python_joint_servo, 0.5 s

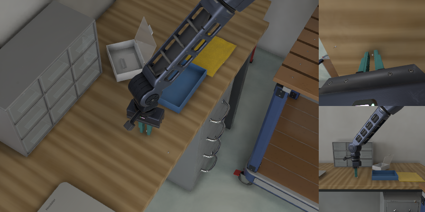R joints -56 56 4 78 -5 46 -38, 590 657 22, 0 0 -100, 98 18 0, 14. Camera 135 1343 1337, 29 -49 -82, -85 -53 1
arm.servo_j([-0.981, 0.985, 0.070, 1.361, -0.083, 0.797, -0.672])
arm.gripper.move(0.014)

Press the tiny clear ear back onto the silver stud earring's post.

arm.servo_j([-0.979, 0.990, 0.071, 1.365, -0.084, 0.787, -0.672])
arm.gripper.move(0.007)
